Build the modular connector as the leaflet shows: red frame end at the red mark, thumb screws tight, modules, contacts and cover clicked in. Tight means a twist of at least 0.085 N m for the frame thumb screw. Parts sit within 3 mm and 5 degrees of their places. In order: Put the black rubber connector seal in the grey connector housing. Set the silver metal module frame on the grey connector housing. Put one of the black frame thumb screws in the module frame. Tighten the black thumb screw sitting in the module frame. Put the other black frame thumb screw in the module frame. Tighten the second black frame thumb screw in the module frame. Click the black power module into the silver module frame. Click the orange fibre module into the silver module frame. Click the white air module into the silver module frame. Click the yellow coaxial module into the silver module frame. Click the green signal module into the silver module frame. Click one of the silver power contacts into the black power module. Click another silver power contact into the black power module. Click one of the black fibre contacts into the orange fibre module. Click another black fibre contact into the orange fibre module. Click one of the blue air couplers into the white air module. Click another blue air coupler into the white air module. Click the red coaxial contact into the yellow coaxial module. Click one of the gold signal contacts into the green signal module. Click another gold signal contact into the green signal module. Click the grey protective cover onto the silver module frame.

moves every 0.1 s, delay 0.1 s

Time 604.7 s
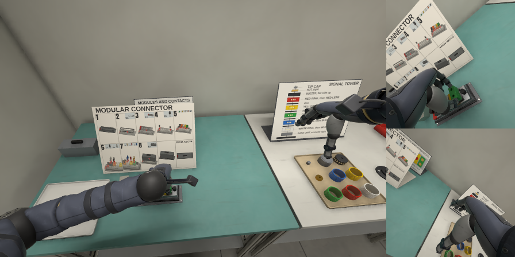C543 R582583328500600500489500599096t515488623i521606624m504606625r487607622l472604602e627514238 L477646326501600500509500400017t515475624i515430625m507455563r490457556l478458551e401608277 E494543

L500493500
L500496501
hold
hold
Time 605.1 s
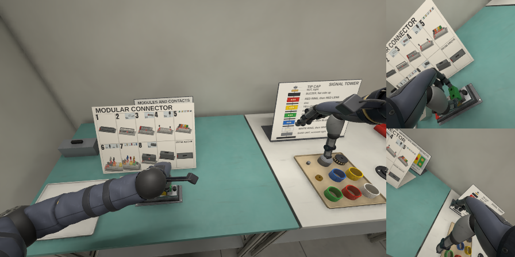C543 R582583328500600500489500599096t515488623i521606624m504606625r487607622l472604602e627514238 L477643326501600500509500400017t515475624i515430625m507455563r490457556l478458551e402607278 E494543

hold
L501500500497500504500
L503501501495499507500
L504502502495499508500
L503501502495499508500
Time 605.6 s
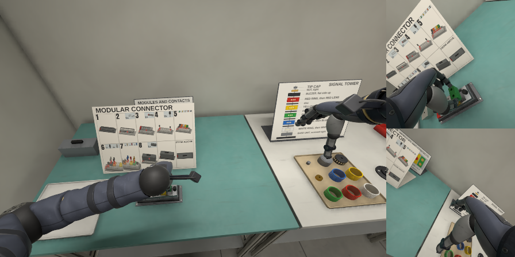C543 R582583328500600500489500599096t515488623i521606624m504606625r487607622l472604602e627514238 L478644326494600495510496401017t515475624i515430625m507455563r490457556l478458551e406607282 E494543

L502500501497499506500
L501500500498500503500
hold
hold
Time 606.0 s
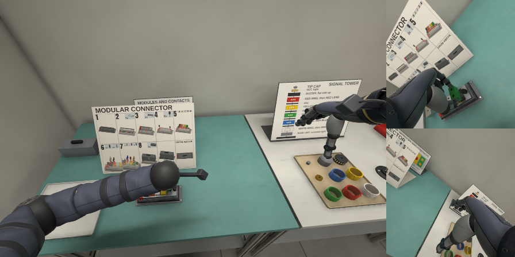C543 R582583328500600500489500599096t515488623i521606624m504606625r487607622l472604602e627514238 L478644326487599491511492401017t515475624i515430625m507455563r490457556l478458551e409607284 E494543

hold
hold
L500504500
L500509500e499500499
L500510499e498501499
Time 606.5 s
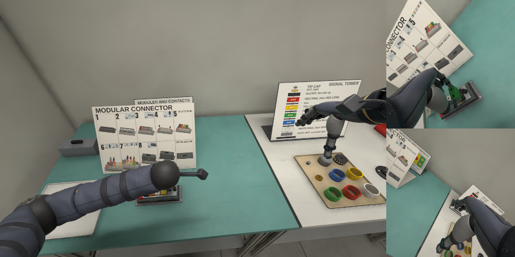C543 R582583328500600500489500599096t515488623i521606624m504606625r487607622l472604602e627514238 L478645326487599491511492401017t515475624i515430625m507455563r490457556l478458551e409607284 E494543

L499508499501500500500
L499507500
L499505500
L499503501
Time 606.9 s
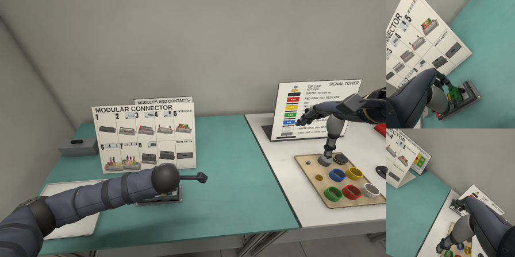C543 R582583328500600500489500599096t515488623i521606624m504606625r487607622l472604602e627514238 L478648326487599492511493401017t515475624i515430625m507455563r490457556l478458551e409607283 E494543

hold
L500500499505501500500
L501501497509502501500
L502501497507501501500
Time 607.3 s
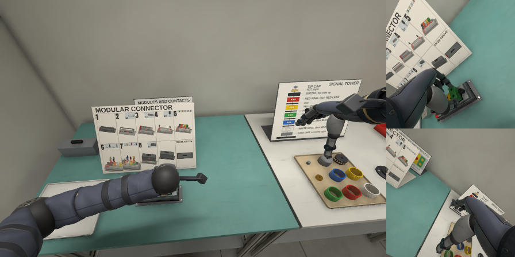C543 R582583328500600500489500599096t515488623i521606624m504606625r487607622l472604602e627514237 L478649326487599494510496401017t515475624i515431625m507455563r490457556l478458551e408608283 E494543

L502500499503500499500
L500500500501500496500
L497501500501500492500
L495501499501500490500
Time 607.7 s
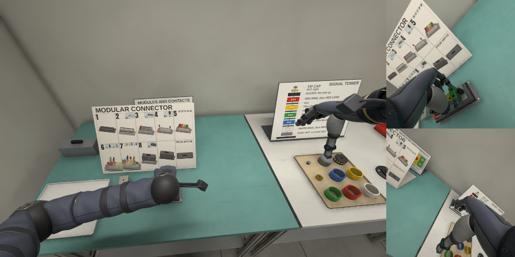C543 R582583328500600500489500599096t515488623i521606624m504606625r487607622l472604602e626514237 L478649326490600501509502400017t515475624i515431625m507455563r490457556l478458551e405609280 E494543

L495502499501500491500
L497502500500500494500
L499503500
hold
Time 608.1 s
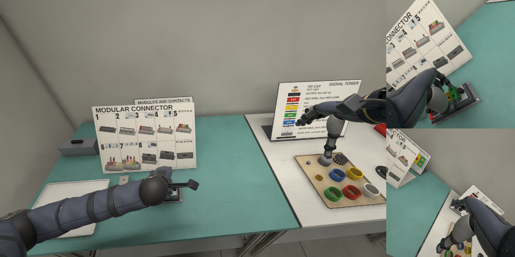C543 R582583328500600500489500599096t515488623i521606624m504606625r487607622l472604602e627514238 L477650326501600502509502400017t515475624i515431625m507455563r490457556l478458551e401609276 E494543

hold
hold
hold
hold
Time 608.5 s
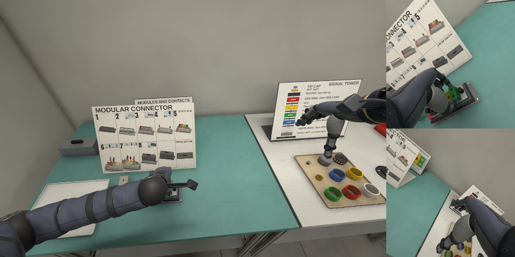C543 R582583328500600500489500599096t515488623i521606624m504606625r487607622l472604602e627514238 L477650326501600502510502400017t515475624i515430625m507455563r490457556l478458551e401609276 E494543

L500503500
L500505500
L500506500
L499507500
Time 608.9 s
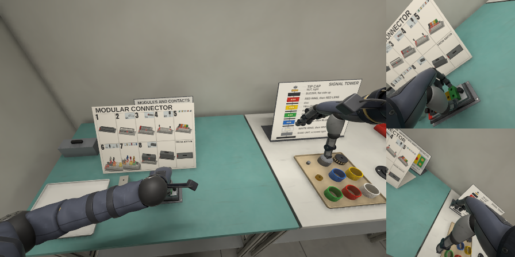C543 R582583328500600500489500599096t515488623i521606624m504606625r487607622l472604602e627514238 L477651326501600502509502400017t515475624i515431625m507455563r490457556l478458551e401609276 E494543

hold
hold
L500503500
hold
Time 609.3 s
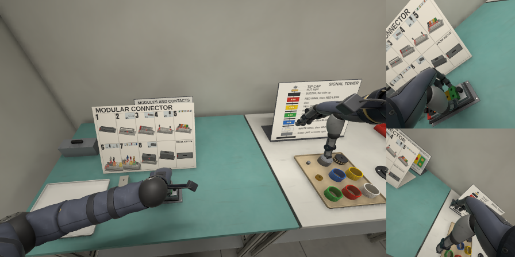C543 R582583328500600500489500599096t515488623i521606624m504606625r487607622l472604602e627514238 L477652326501600502509502400017t515475624i515431625m507455563r490457556l478458551e401610275 E494543

Lt501482495i502518495
Lt501494499i501506499
L500501500t500501500i500499500
L500494500499500501500t500502500i500498500e500495505
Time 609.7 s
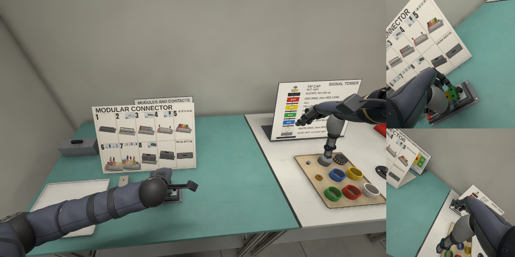C543 R582583328500600500489500599096t515488623i521606624m504606625r487607622l472604602e627514238 L477652326501600502509502400019t515476624i515430625m507455563r490457556l478458551e401610275 E494543

L500489500498500501500t500503500i500497500
L500490501t500504500i500497500
L500496500499500501500t500504500i500497500m500501505r500502504l501502502
Li500498500m500502507l501502506
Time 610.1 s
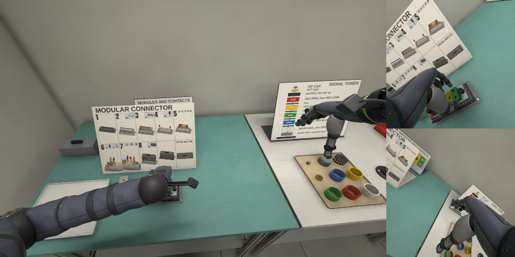C543 R582583328500600500489500599096t515488623i521606624m504606625r487607622l472604602e627514238 L477649326500600500509500400025t515480624i515426625m507455563r490457556l478458551e402608277 E494543

Lm500501507r500502506l500501504
Lm499500506r500501504l500501502
Lr500500504l500500502
Lt500492500i500508500m500499503r500500504l500501504
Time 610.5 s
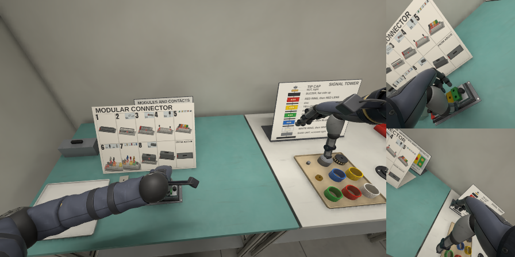C543 R582583328500600500489500599096t515488623i521606624m504606625r487607622l472604602e627514238 L477649326500600500510500400026t515482624i515425625m506457572r490460563l479461556e402608277 E494543

L499501500t500489500i500511500
Lt500489500i500512500m500500501
L500502500t500492500i500505500
L500502500t500498500i500504500
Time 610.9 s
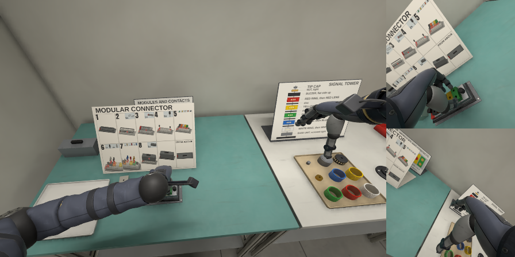C543 R582583328500600500489500599096t515488623i521606624m504606625r487607622l472604602e627514238 L477649326500600500510500400012t515472624i515435625m506456574r490460566l478461560e402608277 E494543

L500504499t500502500i500501500
L500506500t501495499i501508498m500500499r500500499l501499499
L500508499500500500500m500500498r500500498l501499498
L500510498501500500500t501493498i501509497m500500497r500500497
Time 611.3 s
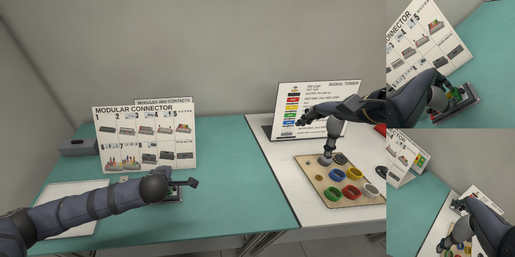C543 R582583328500600500489500599096t515488623i521606624m504606625r487607622l472604602e627514238 L477650327500600501510501400009t514471624i515437625m506457574r490460566l479461559e402608277 E494543

L500511498t502491498i502509497m500500497l500500498
L500511499500500500500t502490497i502510497r500499498
L500509499t502489497i502512496m500500498r500499498l500500498
Lt502488497i502513496m500500498
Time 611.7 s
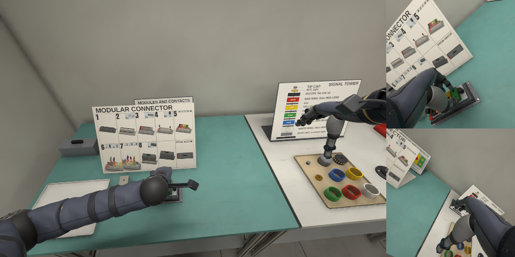C543 R582583328500600500489500599096t515488623i521606624m504606625r487607622l472604602e627514238 L477651327500600503510503401010t514471624i516437625m506456571r490459563l479461557e402609277 E494543

L500508499t502487497i502514496
Lt502486496i502515495r500500499
L500506499t502485496i502516495m500500499l500499499
L500502499498500500500t503483495i503517494
L500498499497500500500t503482495i503518494m500500499r499500499
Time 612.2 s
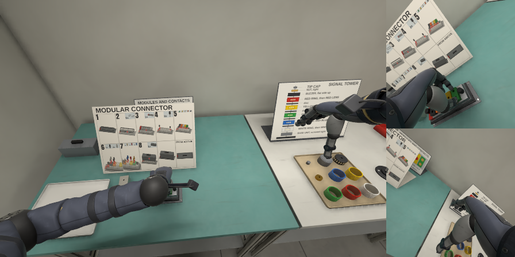C543 R582583328500600500489500599096t515488623i521606624m504606625r487607622l472604602e627514238 L477651326500600502510502400009t514471624i515437625m506456568r490459561l479460555e402609277 E494543

L500495499t503481494i504520493m500500499
L500493499
L500495498t502485495i503517493m500500499r500499499l500500499
Lt501489496i501511495m500499498r500499498
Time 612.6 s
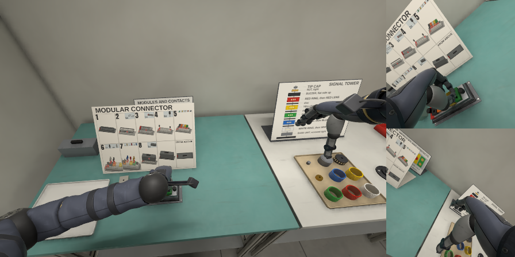C543 R582583328500600500489500599096t515488623i521606624m504606625r487607622l472604602e627514238 L477649326500600500510500400000t516460621i519450622m506456567r490459560l478459554e402608277 E494543

Lt499508504i497489504m500500507r500501506l501502505
L500500501t499508503r500501504l500501503
Lm500501504l500500502
Lm500500502r500500502l500500502
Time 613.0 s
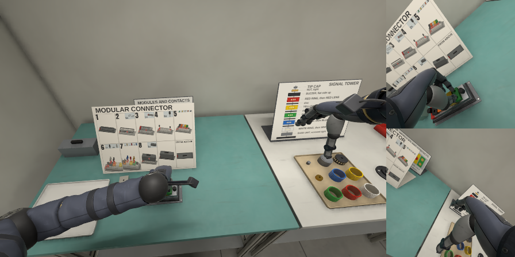C543 R582583328500600500489500599096t515488623i521606624m504606625r487607622l472604602e627514237 L477649326500600500510500400003t515466624i516439626m507457573r490459564l478461557e402608277 E494543

hold
L500501500
L500503500r500500501
L500504499
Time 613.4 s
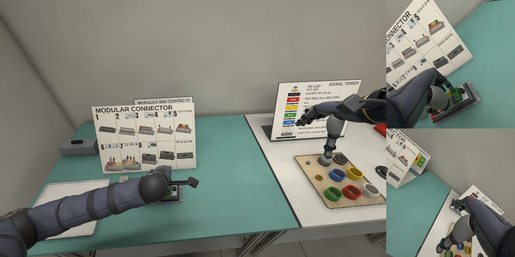C543 R582583328500600500489500599096t515488623i521606624m504606625r487607622l472604602e627514238 L477649326500600500510500400005t515467624i516439626m507457575r490460566l478461559e402608277 E494543

L500505499
L500506500501500500500
L500507500
L500509499501500500500
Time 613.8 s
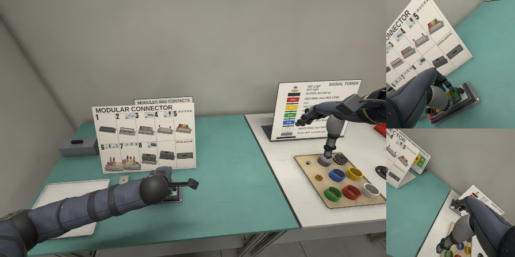C543 R582583328500600500489500599096t515488623i521606624m504606625r487607622l472604602e627514238 L477650326500600502510502400004t515467624i516440625m507457575r490460566l478461559e402609277 E494543

L499511499
Lt501501501
hold
Li499499500
hold
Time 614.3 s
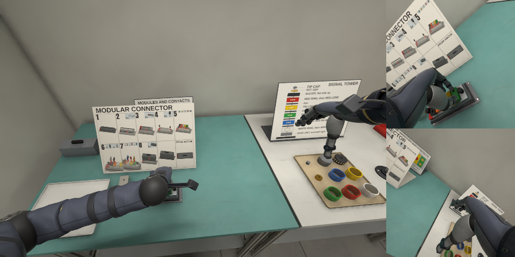C543 R582583328500600500489500599096t515488623i521606624m504606625r487607622l472604602e627514238 L477651327501600502510502400004t514467624i515439625m507457575r490460566l478461559e401609277 E494543

L499508500
L499504500498500501500t501502501i499499500e500497503
L499500500t501503501
L499497500499500500500
L500495499
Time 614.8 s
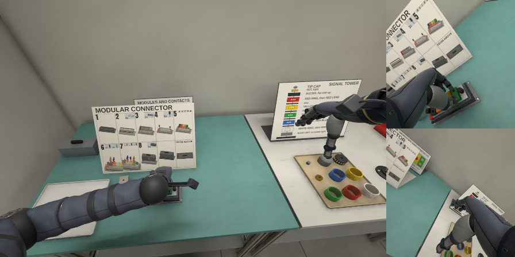C543 R582583328500600500489500599096t515488623i521606624m504606625r487607622l472604602e627514237 L477650326500600500509500400006t515468625i515438625m507456575r490460566l478461559e401608277 E494543

L500495499t500501500i500499500
Lt500499499i500501500
Li500501500
hold
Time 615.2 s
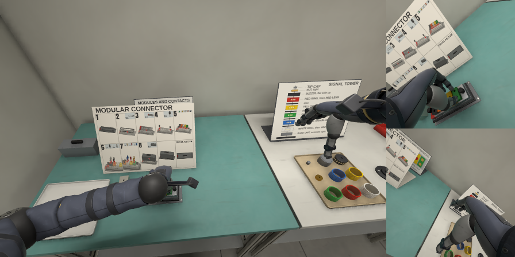C543 R582583328500600500489500599096t515488623i521606624m504606625r487607622l472604602e627514238 L477649326500600500509500400005t515468624i515439625m507456575r490460566l478461559e401608277 E494543

hold
hold
L500492500t500501500i500499500
L500484500
L500482501
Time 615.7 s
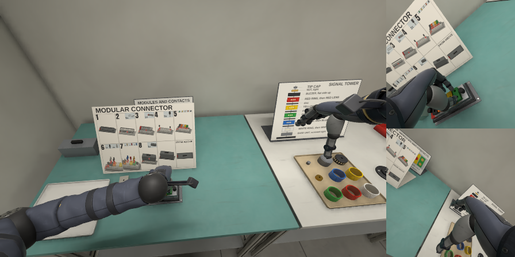C543 R582583328500600500489500599096t515488623i521606624m504606625r487607622l472604602e627514238 L477647326500600500510500400006t515468624i515439625m507456575r490460566l478461559e401607278 E494543

L500485500i500499500
L500491500
hold
hold
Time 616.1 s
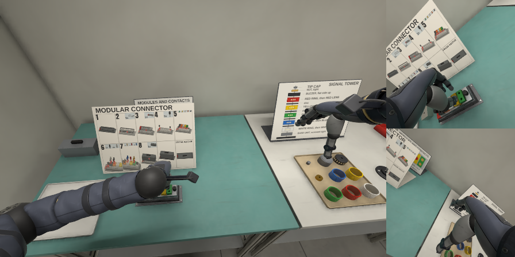C543 R582583328500600500489500599096t515488623i521606624m504606625r487607622l472604602e627514238 L477641326500600500510500400007t515469624i516438625m507456575r490460566l478461559e401606279 E494543

hold
B500500498
B500500494
B500500487
B500500480
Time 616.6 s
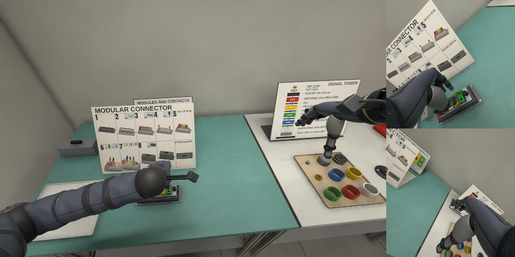C543 R582583328500600500489500599096t515488623i521606624m504606625r487607622l472604602e627514237 L477641326500600500509500400007t515469624i516438625m507456575r490460566l478461559e402606280 E494543

R501500499 B500500472
B500500466
L501499499 B500500460
B500500454
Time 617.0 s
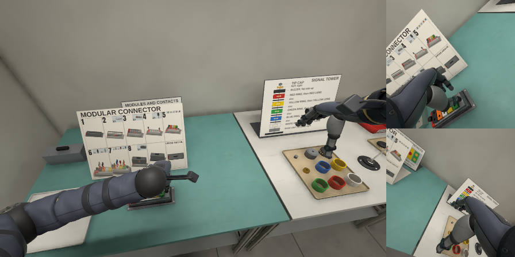C543 R582583328500600500489500599096t515488623i521606624m504606625r487607622l472604602e627514235 L477641326500600500509500400007t515469624i516438625m507456575r490460566l478461559e403606281 E494543

L501500500 B500500448
R501500500 B500500443
B500500438
R501500499 B500500433
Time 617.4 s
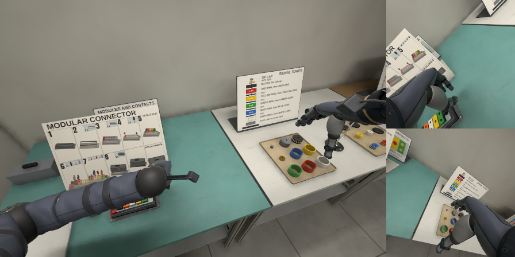C543 R582583328500600500489500599096t515488623i521606624m504606625r487607622l472604602e627514234 L477641326500600500509500400007t515469624i516438625m507456575r490460566l478461559e403606282 E494543

B500500429
B500500425
B501500422
B501500420
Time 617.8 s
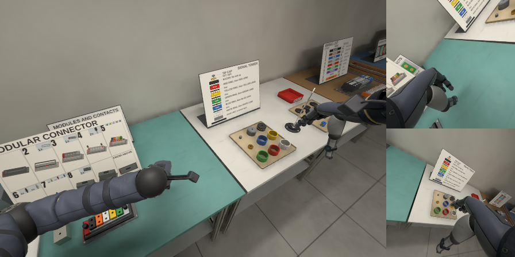C543 R582583328500600500489500599096t515488623i521606624m504606625r487607622l472604602e627514233 L477641326500600500509500400007t515469624i516438625m507456575r490460566l478461559e404606282 E494543

B500500418
B500500416
L501499499 B500500414
B500500414
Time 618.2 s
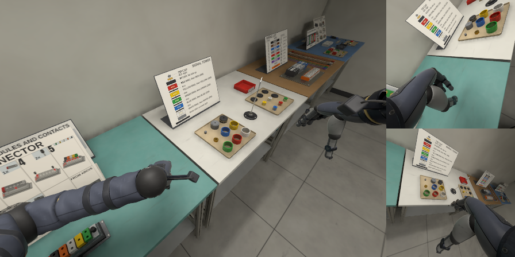C543 R582583328500600500489500599096t515488623i521606624m504606625r487607622l472604602e627514233 L477641326500600500509500400007t515469624i516438625m507456575r490460566l478461559e404606283 E494543

L500500500 B500500414
B500500415
B500500416
B500500419
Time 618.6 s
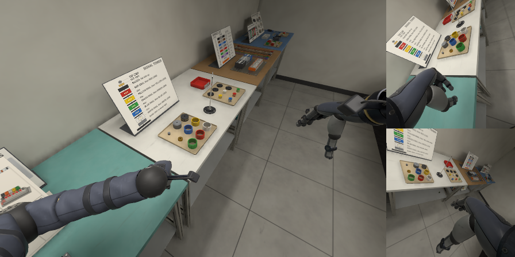C543 R582583327500600500489500599096t515488623i521606624m504606625r487607622l472604602e627514233 L477641326500600500509500400007t515469624i516438625m507456575r490460566l478461559e404606282 E494543

B500500421
B500500424
B501500427
B501500431
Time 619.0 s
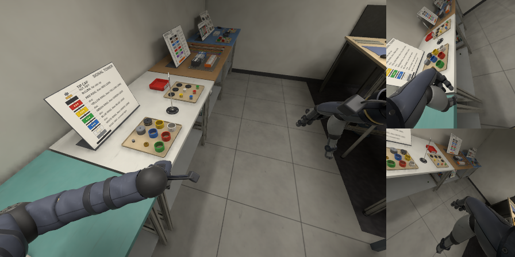C543 R582583328500600500489500599096t515488623i521606624m504606625r487607622l472604602e627514234 L477641326500600500509500400007t515469624i516438625m507456575r490460566l478461559e404606282 E494543

B500500435
B500500441
B500500446
R499499500 L499500500 B500500452
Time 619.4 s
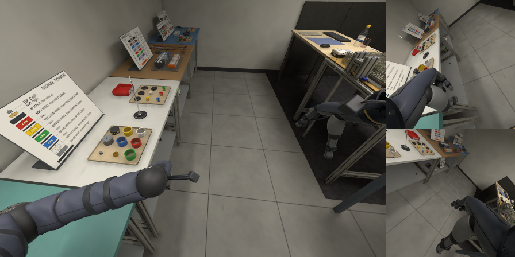C543 R582583328500600500489500599096t515488623i521606624m504606625r487607622l472604602e627514237 L477641326500600500509500400007t515469624i516438625m507456575r490460566l478461559e402606279 E494543

B500500458
L499500500 B500500464
R499500500 B500500470
R499500500 B500500477
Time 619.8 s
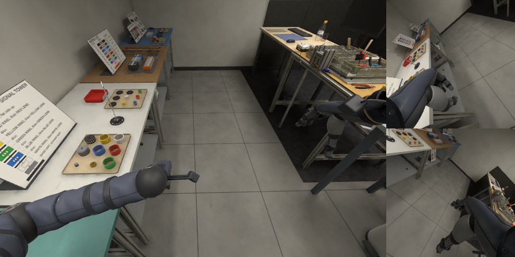C543 R582583328500600500489500599096t515488623i521606624m504606625r487607622l472604602e627514236 L477641326500600500509500400007t515469624i516438625m507456575r490460566l478461559e402606280 E494543

L499500500 B500500484
R499500501 L498500500 B500500491
B498500497
B491500500
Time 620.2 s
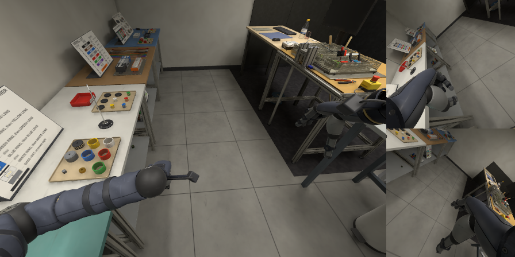C543 R582583328500600500489500599096t515488623i521606624m504606625r487607622l472604602e627514237 L477641326500600500510500400007t515469624i516438625m507456575r490460566l478461559e401606279 E494543

B480500501
B468500501
B457500501
B448500501
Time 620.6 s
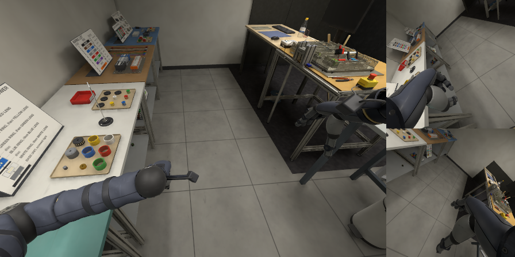C543 R582583328500600500489500599096t515488623i521606624m504606625r487607622l472604602e627514234 L477642325500600500509500400007t515469624i516438625m507456575r490460566l478461559e402606275 E494543

B442500501
B437500501
B435500500
B435500500
